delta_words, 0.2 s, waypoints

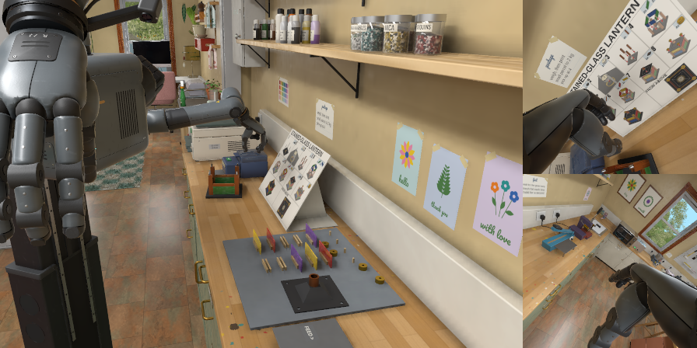R -161 130 333, -1 100 0, 19 0 -98, 96, tips 17 -13 122, 29 106 123, 6 107 125, -18 107 121. L -37 432 1566, -17 96 23, -94 -8 -33, 35, tips 17 -22 124, 26 -73 125, 6 -74 125, -13 -40 66. Base. Camera 660, 0 32 95, 100 0 0

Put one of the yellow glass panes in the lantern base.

R right 0t500500500 L right 23 up 10 near 61 tipaway 2 cw 1 tipleft 1 close 11t500497500i499508500m500505500r500500500 B500500500
